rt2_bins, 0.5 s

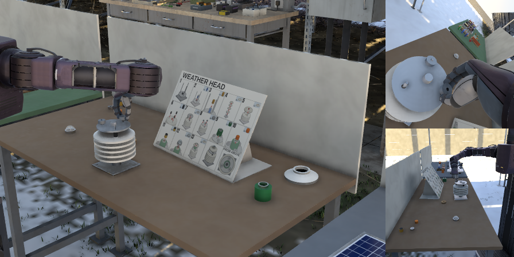R 431 -192 172, 0 2 -100, 21 98 2, 19, tips 12 22 104, 20 53 105, 6 53 105, -9 35 47, -18 35 43. Base. Camera -933 -1254 791, 81 47 -36, 50 -87 -1

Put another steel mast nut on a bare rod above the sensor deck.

0 128 128 127 128 128 128 156 128 114 130 128 140 130 129 140 130 128 128 129 128 128 129 128 128 128
